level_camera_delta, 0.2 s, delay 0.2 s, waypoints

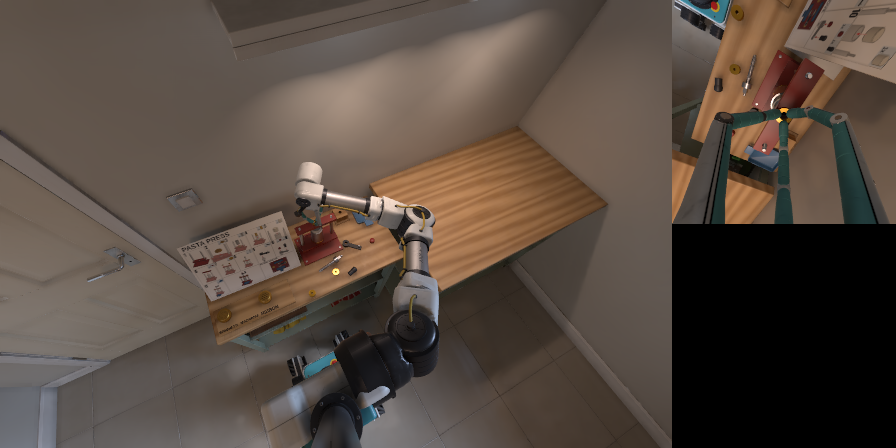R -90 980 566, 0 100 1, -42 -1 91, 10, tips 0 -12 198, 10 6 198, -10 5 198. Camera 1212, 0 87 49, 100 0 0

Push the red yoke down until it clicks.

R500518498499500499507t500524490i470482485m531483485
